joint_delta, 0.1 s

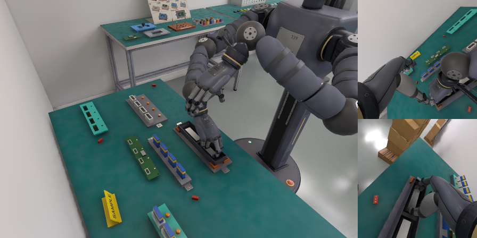R joints 73 -2 -83 54 100 -60 -50, 550 153 35, 0 0 -100, -13 99 0, 61, tips 13 10 125, 24 84 126, 6 87 125, -10 42 57, -22 41 52. L joints 78 36 -56 103 53 -97 52, 591 158 251, 0 0 -100, -100 0 0, 96, tips 15 12 123, 21 -106 124, 4 -106 125, -13 -107 122, -28 -104 102. Torso joints 648. Base. Camera 902 614 646, -33 -69 -64, -90 43 1

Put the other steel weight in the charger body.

R503501500504500498504506t502494500i500505500m500502500r500498508l501499504
